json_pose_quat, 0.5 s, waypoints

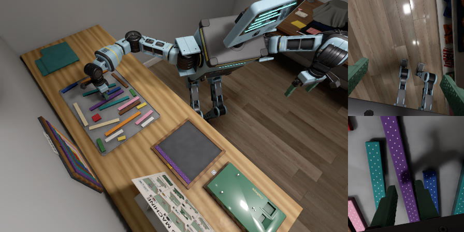R 55 -760 49, 1 0 -100, -90 -44 -1, 28. L 478 182 295, 0 0 -100, 0 -100 0, 110. Base. Camera 849 -564 948, -51 17 -85, 28 96 3
{"right": {"position": [0.055, -0.760, 0.049], "rotation": [0.002, -0.848, 0.531, -0.002], "gripper": 0.028}, "left": {"position": [0.478, 0.182, 0.295], "rotation": [0.000, -1.000, 0.000, 0.000], "gripper": 0.110}, "base": [0.000, 0.000, 0.000]}

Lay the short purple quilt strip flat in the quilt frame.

{"right": {"position": [0.056, -0.758, 0.021]}}
